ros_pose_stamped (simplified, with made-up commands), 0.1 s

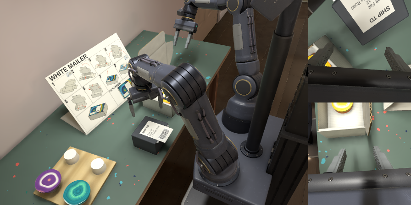R 448 -340 160, 3 59 -81, 100 -5 0, 57. L 395 103 115, 0 0 -100, 64 76 0, 110. Base. Camera -66 727 872, 41 -61 -68, -87 -49 -9
right_pose: {position: {x: 0.4482, y: -0.3402, z: 0.1605}, orientation: {x: -0.690, y: -0.655, z: -0.225, w: 0.213}}
right_gripper: {position: 0.0571}
left_pose: {position: {x: 0.3945, y: 0.1034, z: 0.1148}, orientation: {x: -0.343, y: -0.939, z: 0.000, w: 0.000}}
left_gripper: {position: 0.1100}
base: {forward: 0.0000, left: 0.0000, turn_left: 0.000}

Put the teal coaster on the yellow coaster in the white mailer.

right_pose: {position: {x: 0.4482, y: -0.3399, z: 0.1605}, orientation: {x: -0.690, y: -0.655, z: -0.225, w: 0.212}}
left_pose: {position: {x: 0.3944, y: 0.1599, z: 0.1145}, orientation: {x: -0.343, y: -0.939, z: -0.001, w: 0.001}}
